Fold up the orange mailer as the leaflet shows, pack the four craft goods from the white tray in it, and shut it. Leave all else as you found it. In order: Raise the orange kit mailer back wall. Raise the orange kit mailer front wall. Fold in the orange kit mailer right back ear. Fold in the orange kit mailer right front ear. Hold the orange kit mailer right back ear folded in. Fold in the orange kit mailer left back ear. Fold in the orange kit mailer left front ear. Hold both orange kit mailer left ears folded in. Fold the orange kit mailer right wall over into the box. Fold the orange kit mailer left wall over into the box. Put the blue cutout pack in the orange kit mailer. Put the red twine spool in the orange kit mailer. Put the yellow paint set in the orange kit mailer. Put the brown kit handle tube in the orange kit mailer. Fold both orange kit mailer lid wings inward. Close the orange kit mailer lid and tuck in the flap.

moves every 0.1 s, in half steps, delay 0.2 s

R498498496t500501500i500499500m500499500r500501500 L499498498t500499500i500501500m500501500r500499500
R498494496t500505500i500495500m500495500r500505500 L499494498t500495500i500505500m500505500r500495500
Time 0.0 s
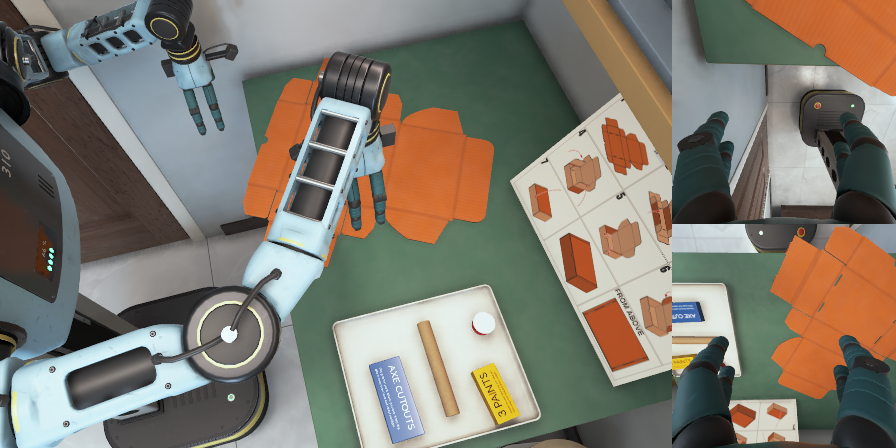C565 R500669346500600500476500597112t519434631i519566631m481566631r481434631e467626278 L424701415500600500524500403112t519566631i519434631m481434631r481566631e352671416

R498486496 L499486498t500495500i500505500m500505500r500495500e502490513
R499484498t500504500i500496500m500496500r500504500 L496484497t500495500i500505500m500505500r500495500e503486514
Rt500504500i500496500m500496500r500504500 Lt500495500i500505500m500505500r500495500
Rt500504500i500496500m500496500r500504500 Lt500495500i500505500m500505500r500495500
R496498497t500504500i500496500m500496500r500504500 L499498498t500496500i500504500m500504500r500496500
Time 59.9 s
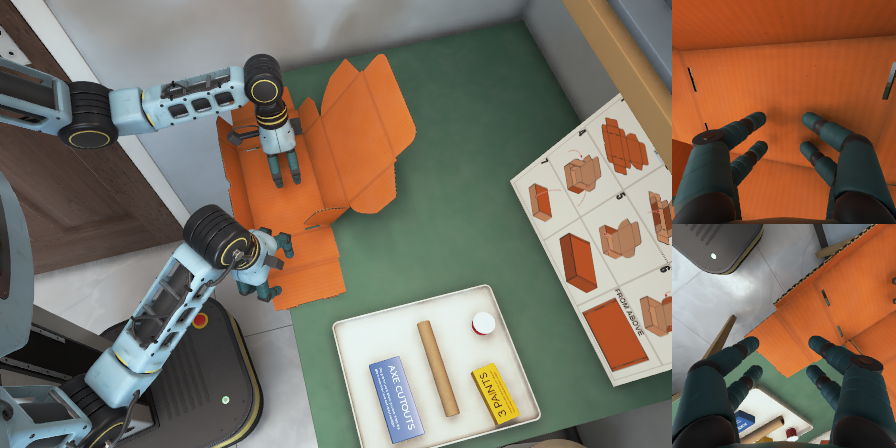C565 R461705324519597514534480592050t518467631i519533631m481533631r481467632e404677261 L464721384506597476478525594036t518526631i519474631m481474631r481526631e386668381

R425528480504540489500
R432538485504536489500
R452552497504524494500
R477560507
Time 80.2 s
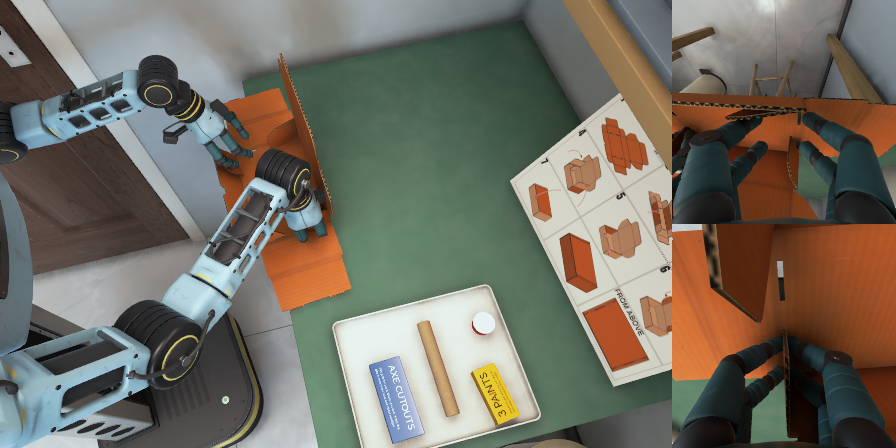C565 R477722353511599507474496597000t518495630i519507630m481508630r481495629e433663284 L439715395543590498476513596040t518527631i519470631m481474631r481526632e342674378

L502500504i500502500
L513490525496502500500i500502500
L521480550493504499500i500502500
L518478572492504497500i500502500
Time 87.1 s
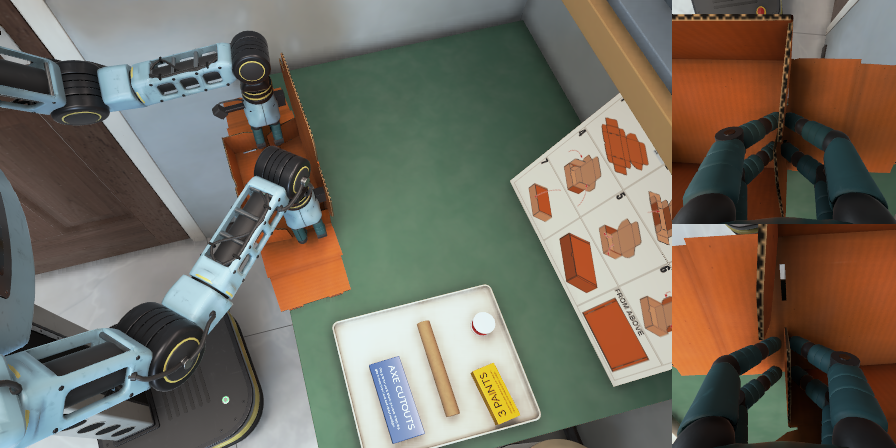C565 R477718353511599507475496597007t518490630i519513630m481513630r481490629e433663283 L454720404498600493469506595000t518506630i519492631m481489630r481503629e380666392

R494410496t500498501m500501501r500497502 L493520499511500472500
R495438498 L493516499508500476500r500489494
R498466501r500498501
hold
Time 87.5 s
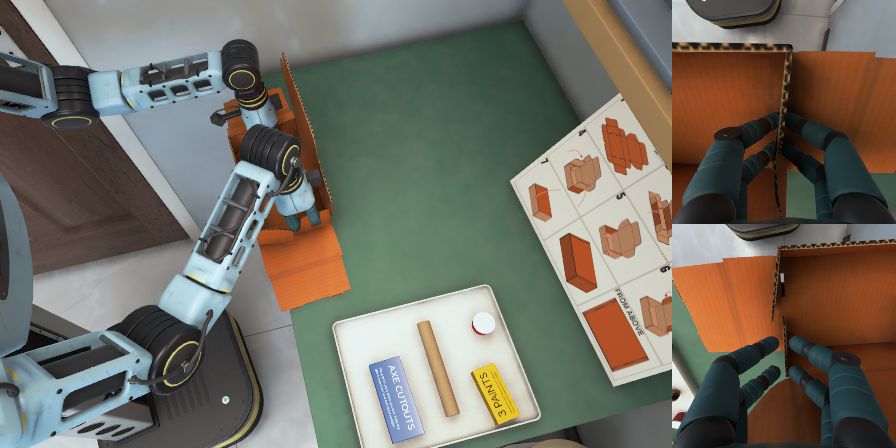C565 R475702352511599507474496597010t518487631i519513630m481513631r481487631e434663283 L454722404510599498470505595000t518505629i519492630m481489630r481504629e373669391

Ri500501501
hold
R500500500
Rt500499500
hold
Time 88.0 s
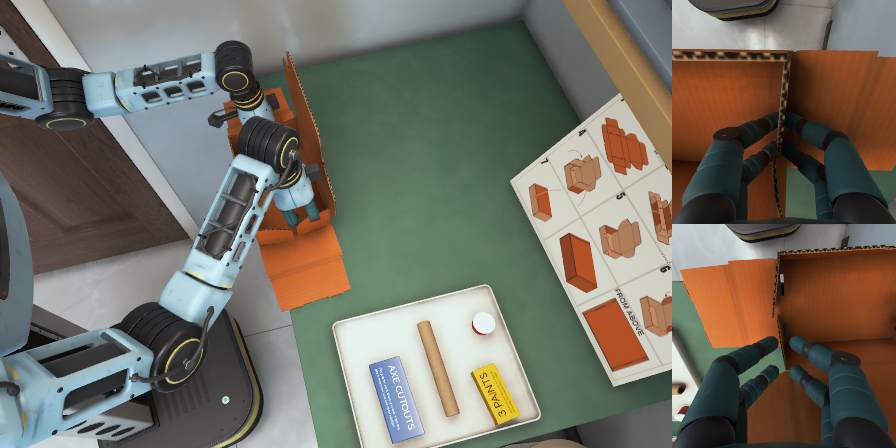C565 R475700352511599506474497597011t518486631i519514631m481513631r481486631e435663283 L454722404512599498470506595000t519505629i519492630m481489630r481504629e372669391

R490508480508500498500t500488500i500511500m500512500r500488500
R475518446521500496500t500481500i500519500m500520500r500480500
R458530412533500495500m500517500r500483500e430574374
R448534392539500494500
R444536385542500495500 L496520497503500496500
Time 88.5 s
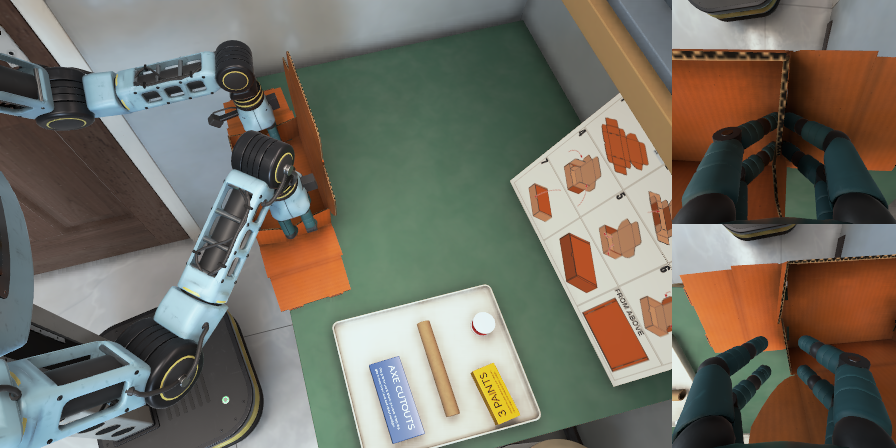C565 R473702348512598513474490596038t518472632i519526632m481526631r481474632e432666278 L454722404512599498470506595000t519505629i519492630m481489630r481504629e373669391

R442536386542500495500
R442538386542500495500
R442538386541500493500
R452544401539500494500
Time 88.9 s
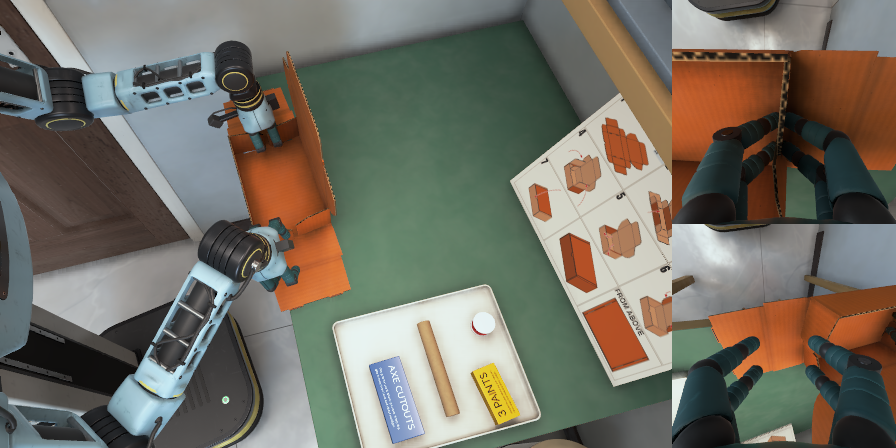C565 R463709327516590539474465590050t518467631i519533631m481533631r481467631e412676244 L454722404512599498470505595000t519505629i519492630m481489630r481504629e372669391

R467554425531500495500e421460392
R484568454523500497500
R496576479513500500500
R504564494507500501500
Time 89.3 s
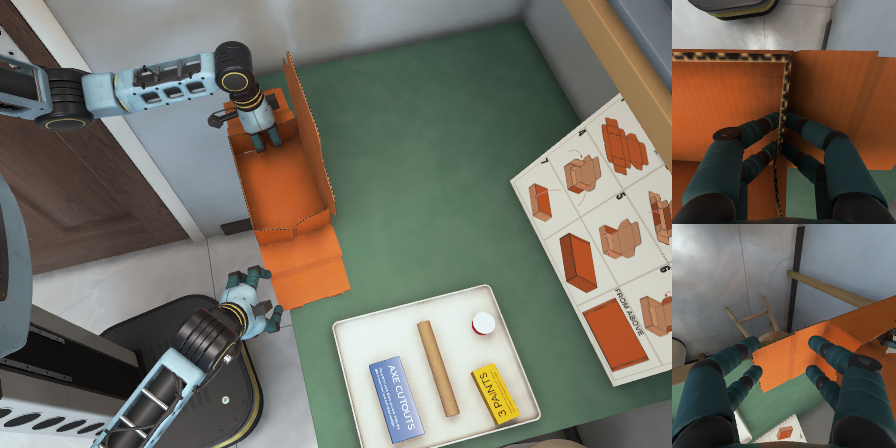C565 R456717314519580556472449582050t518467631i519533631m481533631r481467631e398670224 L454722404512599498470505595000t519505629i519492630m481489630r481504629e372669391

R504540500
hold
hold
hold
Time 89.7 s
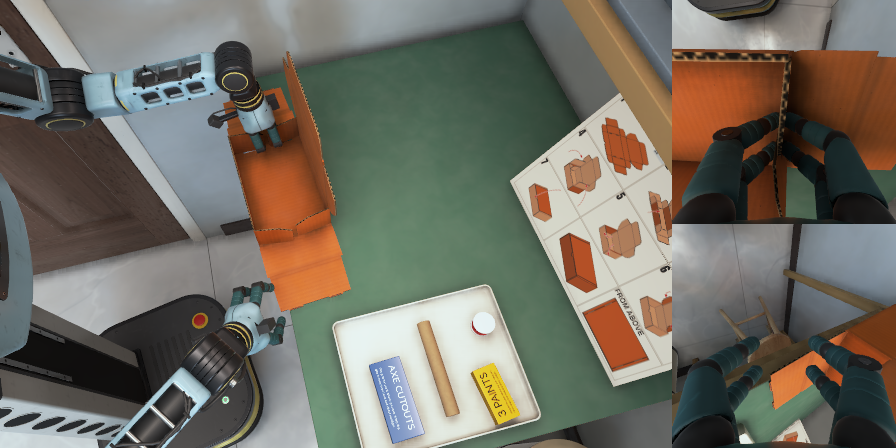C565 R457725313518579559472446580050t518467631i519533631m481533631r481467631e397670223 L454722404512599498470505595000t519505629i519492630m481490630r481504629e372669391

hold
hold
hold
R500500504
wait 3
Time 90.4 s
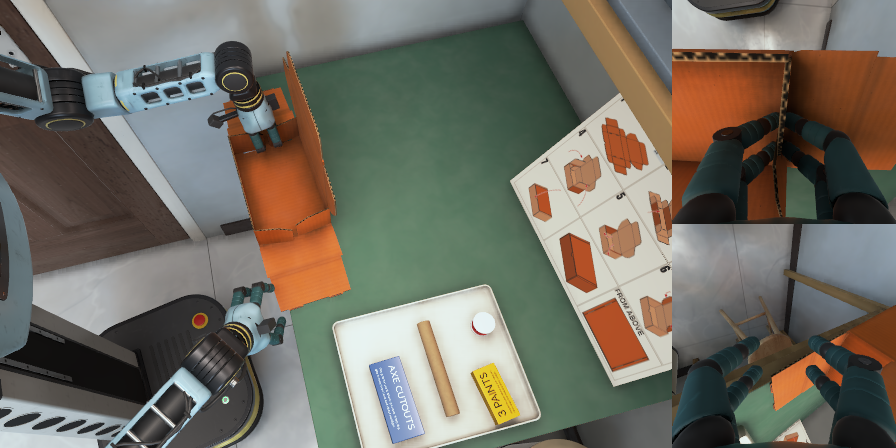C565 R457725313518579559473447580050t518467631i519533631m481533631r481467631e398670224 L454722404512599498470505595000t519505629i519492630m481489630r481504629e372669391

R499500521
R498494537
R497472544497500504500
R501444538495500507500
R507424537493502513500
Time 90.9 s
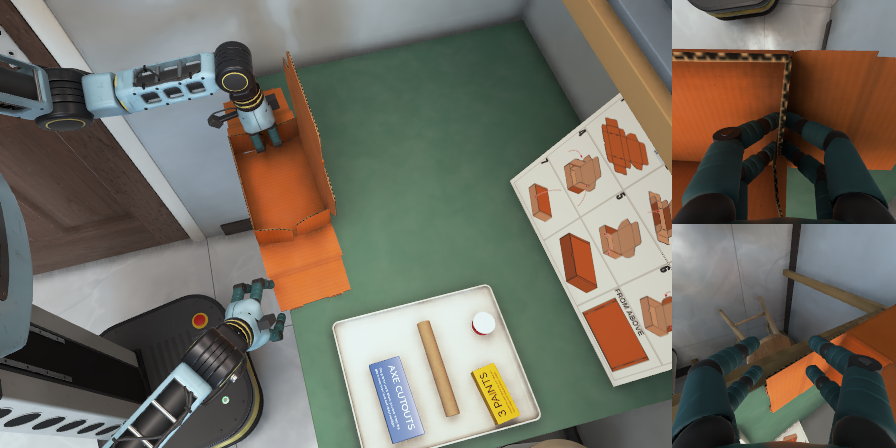C565 R456725317518579559473447580050t518467631i519533631m481533631r481467631e398672227 L454722404512599498470505595000t519505629i519492630m481489630r481504629e372669391

R517414538489502514500e540520554
R529418548489502514500
R537422555489500514500
R541430564491500513500r500504500
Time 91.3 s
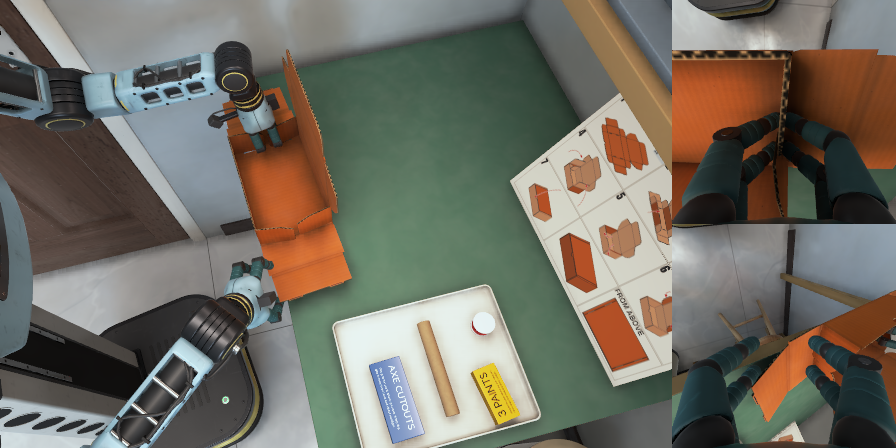C565 R458713322513582555477448583050t518467631i519533631m481533631r481465631e404675235 L454722404512599499470505595000t519505629i519492630m481490630r481504629e372669391

R540434570492498511500
R533436575494492505500r500506499
R523440580495488503500
R510450587496484497500r500507499 Li500514495r500486493
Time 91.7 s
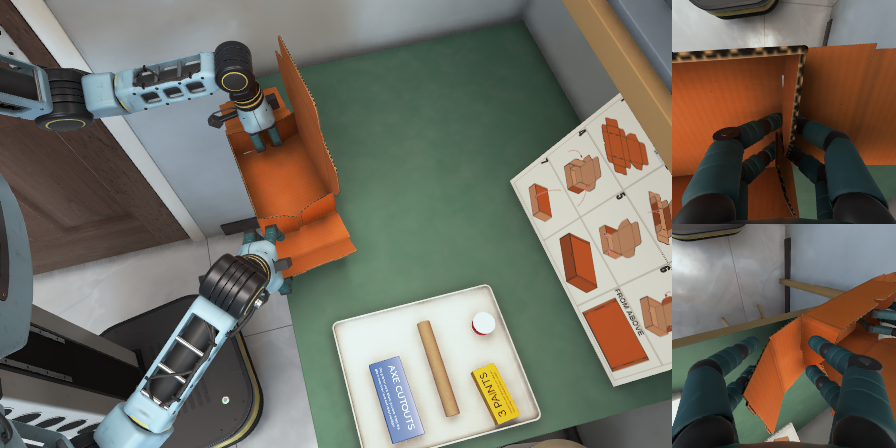C565 R464701332507586551481451585050t518467631i519533631m481533631r481464631e417676249 L454722404512599498470505595000t519507630i519493629m481490630r481505630e372669391

R500460594497484495500r500509499
R490472599499484494500t500502500i500498500m500498500r500505500
R484484598500484491500t500506499i500490498m500491499r500508499
R479502591498488492500t500510498i500484497m500485497r500512498e509484567
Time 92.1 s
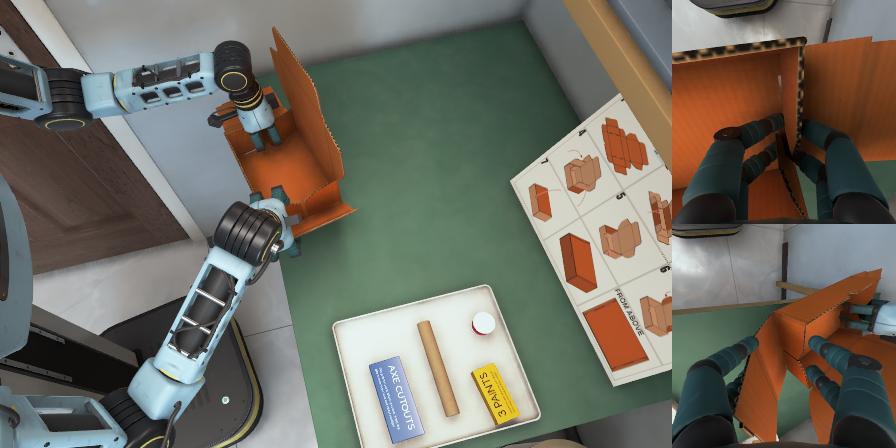C565 R466693346504587549473454585050t518467631i519533631m481533631r481464631e426673262 L454722405513599499469505595000t519507630i519494628m481491629r481506630e372669391

R476522586496490491500t500507498i500491498m500491498r500506499e500486563
R477542574494496492500t500498500i500508501m500508501r500497501
R479556569495498494500t500507501r500494502
R482550554t500517501r500495501
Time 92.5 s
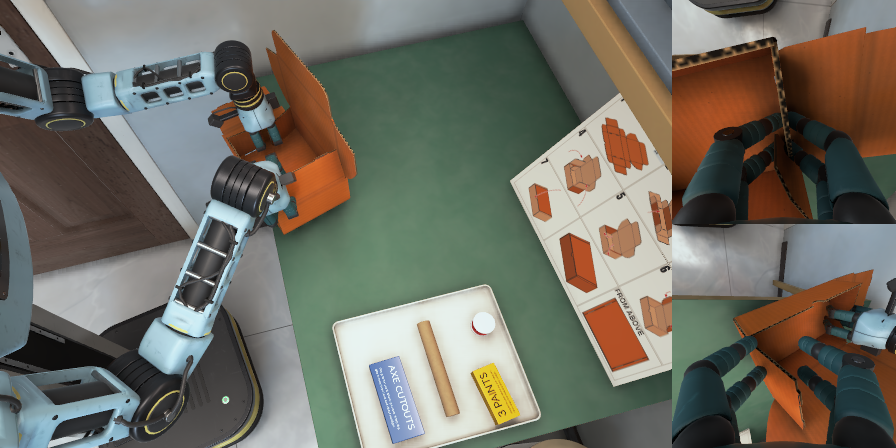C565 R464693358505588546467458584044t519461630i519521629m481522629r481472630e428671270 L454722405512599499469504595000t519508630i519494629m481491629r481507631e372669392

R491528527500500500500t499512500
R496510506t499509500
R501500497503500501500t499508500r500502500
R503480483505500502500
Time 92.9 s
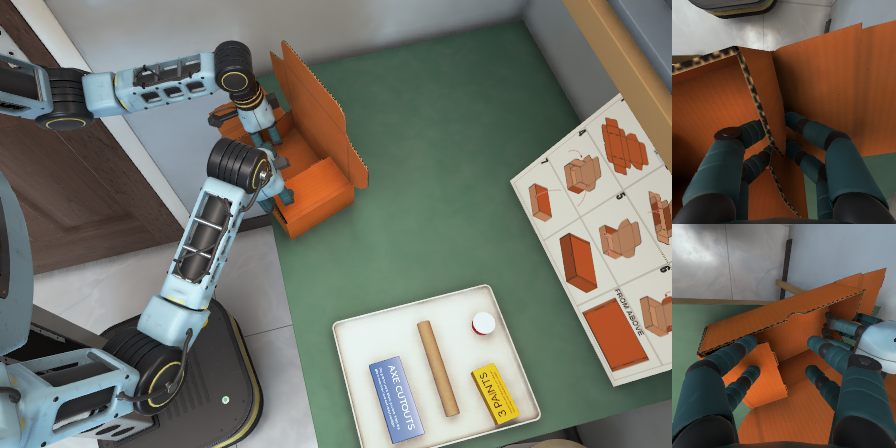C565 R461700367506590543465462585050t519466631i519532631m481532631r481464631e427669276 L454722405512599499469505595000t519507629i519493630m481491630r481507631e372669391

R505460466508498503500t499504499r500502500
R513456442
R522464419t499500500
R529482407t499498500
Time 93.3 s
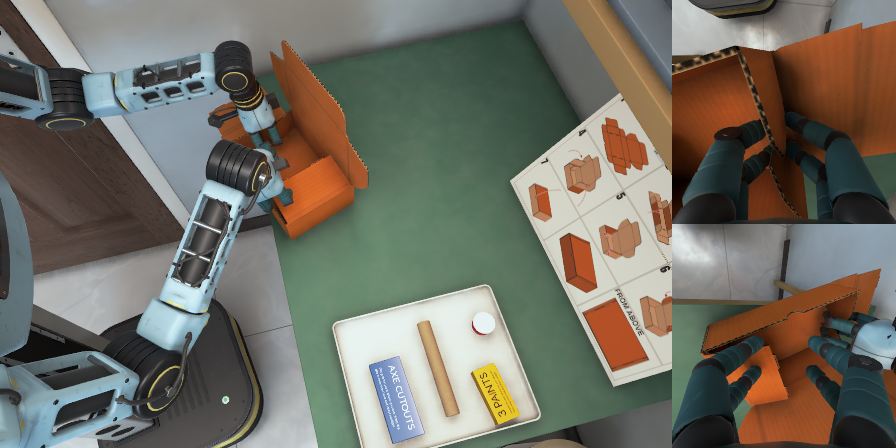C565 R461697365505589546465459584044t518472631i519533631m481533631r481466631e427671273 L454722405512599499469505595000t519507629i519493630m481491630r481507631e372669391

R531498402500500500500t500496500
R532510399t501495500
R530516404r500501500e488510428
R521514431
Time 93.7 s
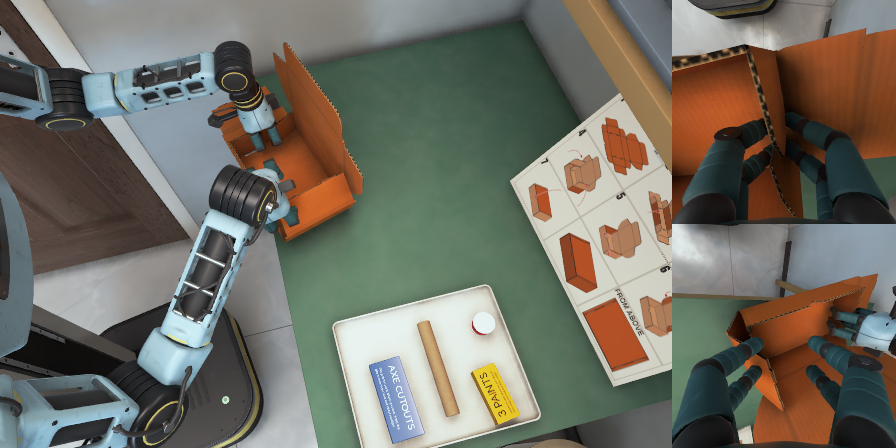C565 R465693352505588547465458583046t518471631i519533631m481533631r481467631e427672264 L454722404512599499470505595000t519507629i519493630m481491630r481507630e372669391

hold
R504504485
R500502496
hold
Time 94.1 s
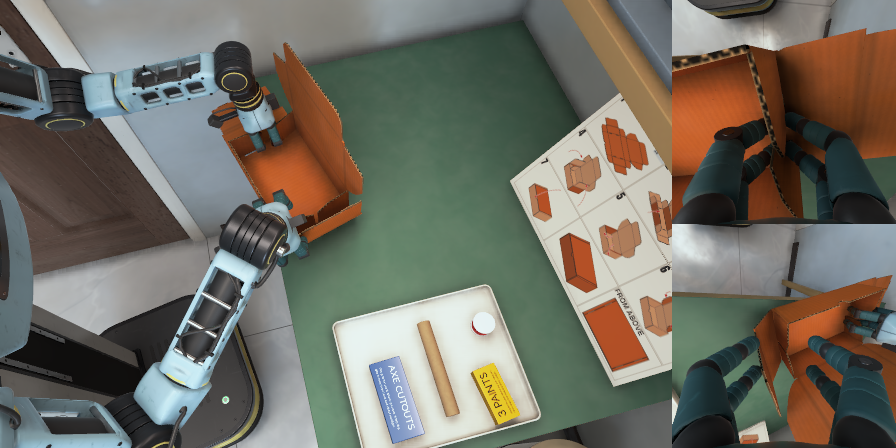C565 R469695339505588547465458583049t519467631i519533631m481533631r481467631e426674255 L454722404512599499470505595000t519507629i519493630m481491630r481507630e372669391

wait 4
R501500497
hold
hold
hold
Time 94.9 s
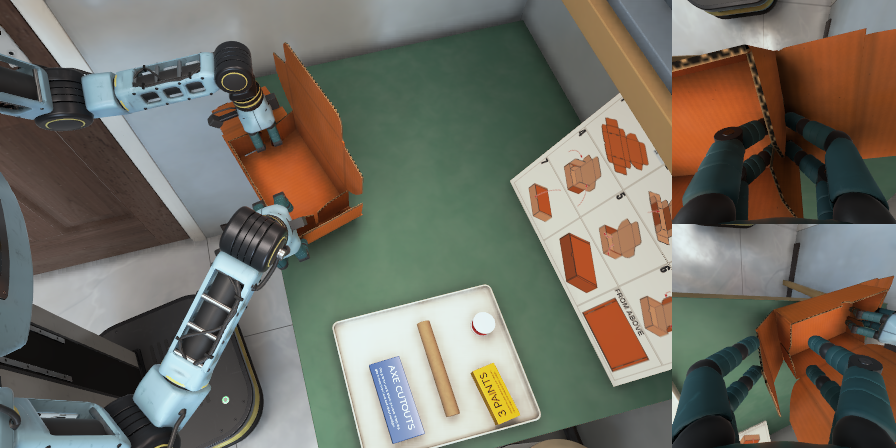C565 R469696339505588547465458584049t519467631i519533631m481533631r481467631e426674254 L454722404512599499470505595000t519507629i519493630m481491630r481507630e372669391

hold
R522482487500496500500
R546468475497488499500
R577468475494478496500
R596480481491470496500
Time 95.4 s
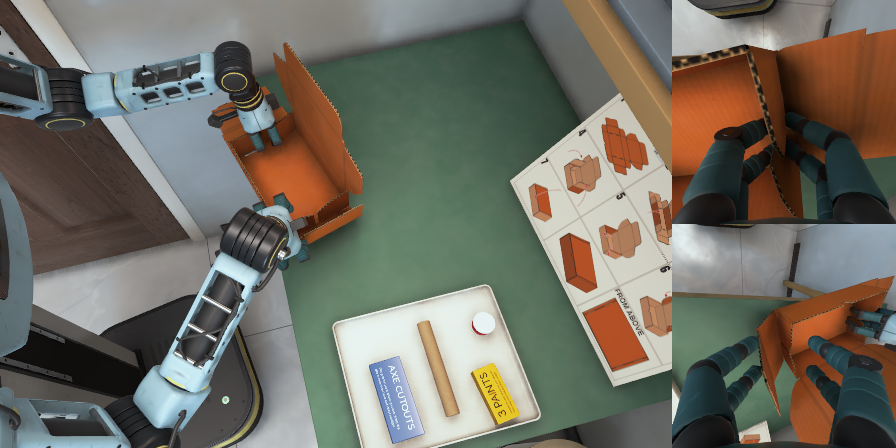C565 R471694337505588547464458583049t519467631i519533631m481533631r481467631e428673254 L454722404513599499470505595000t519507629i519493630m481491630r481507630e372669391

R598500473491472496500
R586514461494478496500
R563534464497488499500
R542552477500494500500
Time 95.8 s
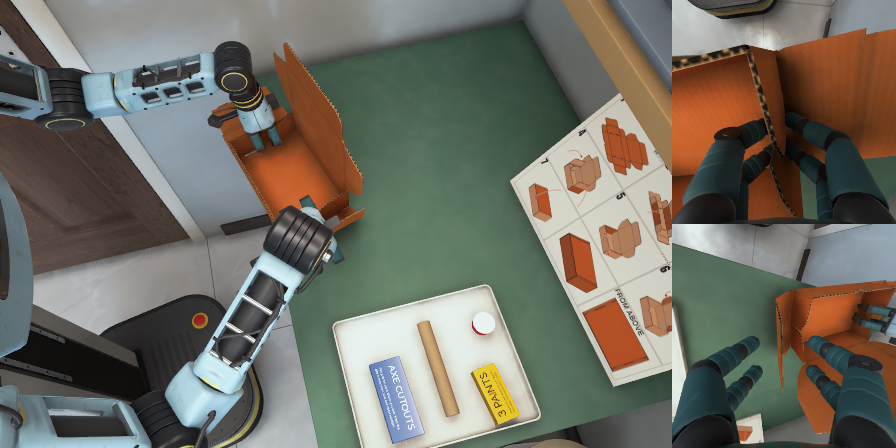C565 R485692333499590543450463578049t519467631i519533631m481533631r481467631e440667255 L454722404512599499470505595000t519507629i519493630m481491630r481507630e372669391

R529564495503498501500
R520564508505500502500
R501538529509498504500
R481508547512498505500
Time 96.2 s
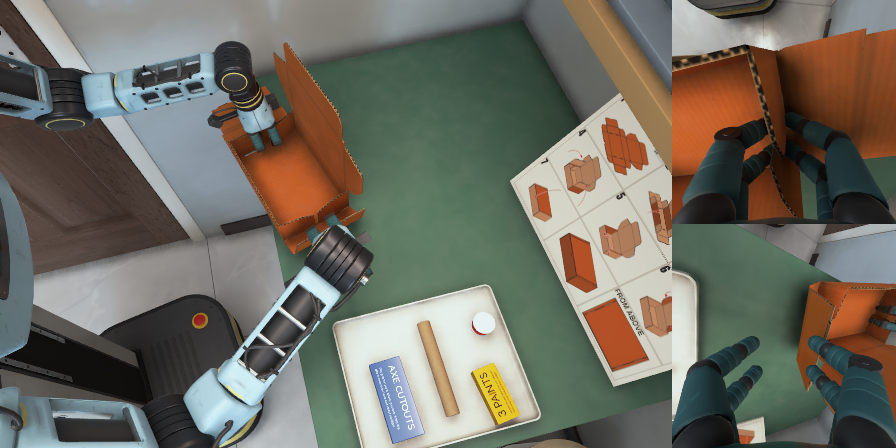C565 R492699329497590543447462576049t519467631i519533631m481533631r481467631e441666254 L454722404512599499470505595000t519507629i519493630m481491630r481507630e372669391

R468488561514498506500
R462486566515498508500e486506538
R461488569516496510500
R461494569516496510500
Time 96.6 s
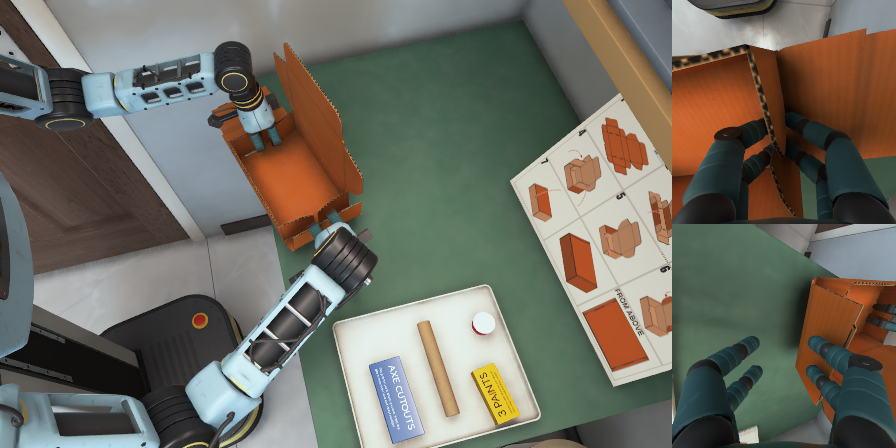C565 R491702335494588548447456573049t519467631i519533631m481533631r481467631e440667257 L454722404512599499470505595000t519507629i519493630m481491630r481507630e372669391

R461502569513496507500
R461512569509498504500
R462522566503500501500
R463532561494502496500
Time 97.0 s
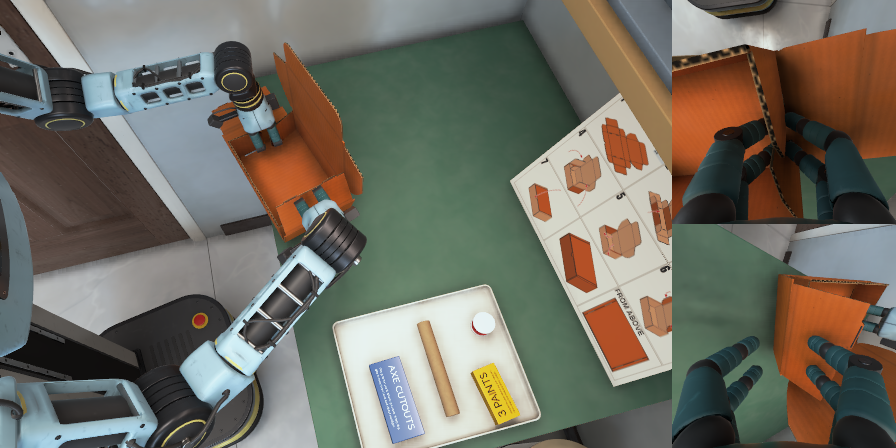C565 R484701349488582556448447567049t519467631i519533631m481533631r481467631e437667265 L454722404512599499470505595000t519507629i519493630m481491630r481507630e372669391

R471538548484504490500
R477538534475506486500
R487540518468508480500
R494540505464510478500i500501500
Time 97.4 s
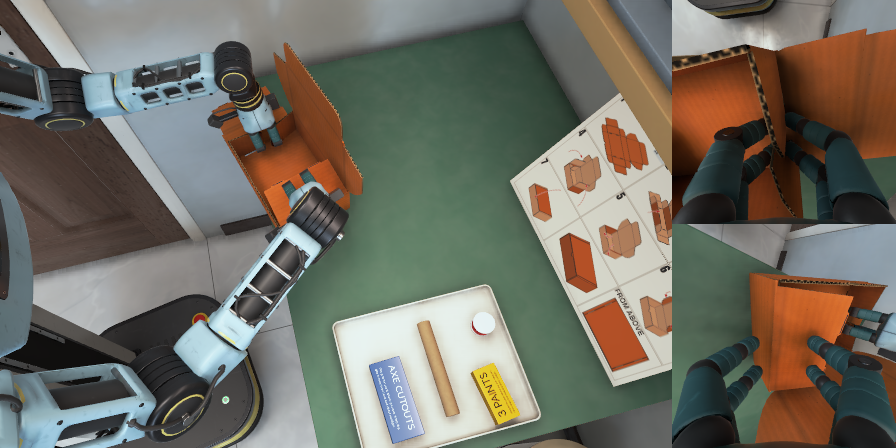C565 R478707358490585552448451570049t519467631i519532631m481533631r481467631e436667271 L454722404512599499470505595000t519507629i519493630m481491630r481507630e372669391

R498538496461510477500i500501500
R502532490464510478500
R503520492473506482500
R502512495
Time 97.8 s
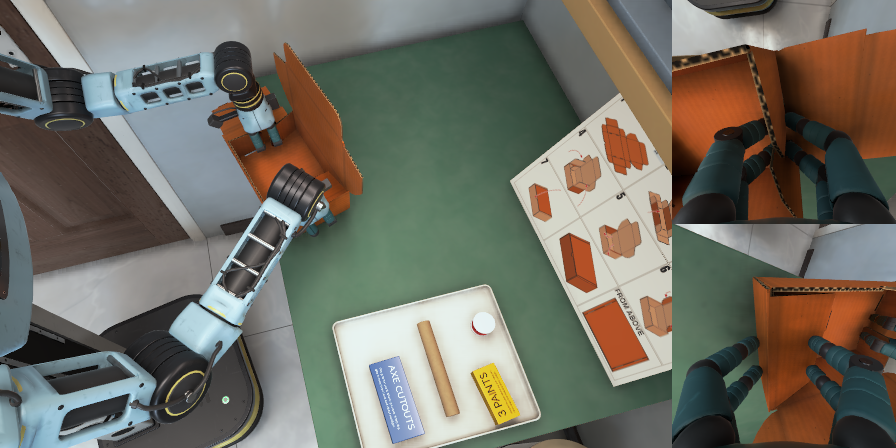C565 R477713359503594534447473581050t519467631i519534631m481533631r481467631e436665276 L454722404513599499470505595000t519507629i519493630m481491630r481507630e372669391

hold
Ri500499501
R502502499
Ri500498501
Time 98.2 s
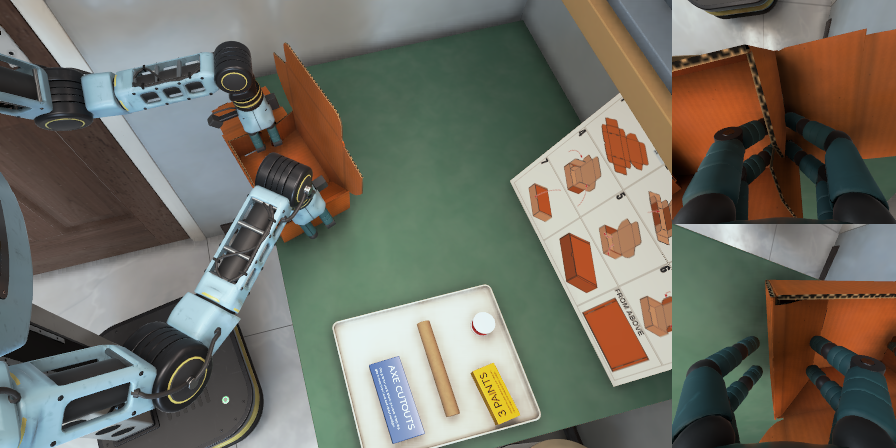C565 R478715358509596525448483584051t519467631i519535631m481533631r481467631e436664277 L454722404513599499470505595000t519507629i519493630m481491630r481507630e372669391

hold
Ri500497500
R498506496t500505500i500499500m500495500r500505500
R492510493497502499500i500500499
R488512490496502497500t500505500m500495500r500505500
R487512487497502495500t500505500m500495500r500505500
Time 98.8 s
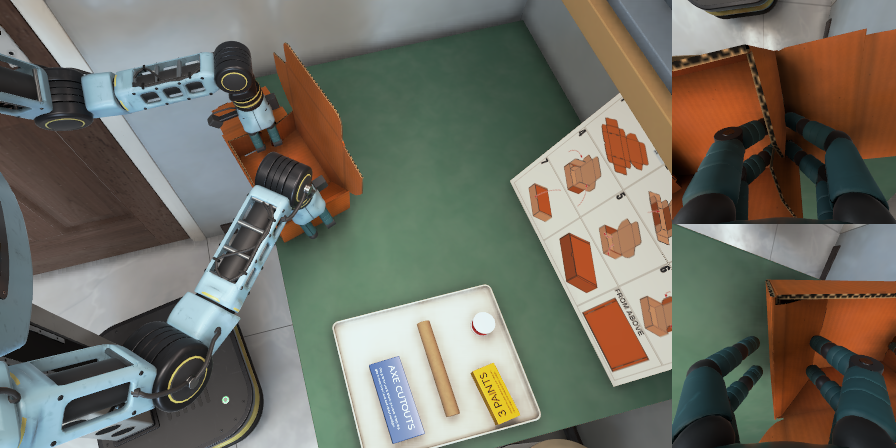C565 R478715358509596525448483584050t519468631i519535631m481532631r481468631e436664277 L454722404513599499470505595000t519507629i519493630m481491630r481507630e372669391

R490512485497500495500t500505500i500499500m500499500r500505500
R491512482499500494500t500505500m500501500r500506500
R494512483499500494500t500505501m500501500r500506500
R495510485499500494500t500505500i500499500r500506500
